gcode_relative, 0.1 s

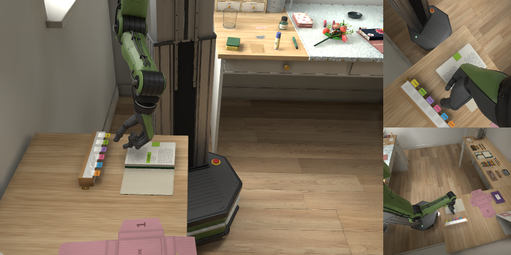R 380 -356 68, -8 -78 -62, 4 62 -78, 12, tips 15 28 125, 15 66 125, 6 44 74, -10 40 66. Base. Camera 1324 -504 827, -75 29 -60, 34 94 3

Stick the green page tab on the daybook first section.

G91 G1 X-13.0 Y-4.7 Z-6.0 A-1.0 B0.0 C-6.8 S12.0
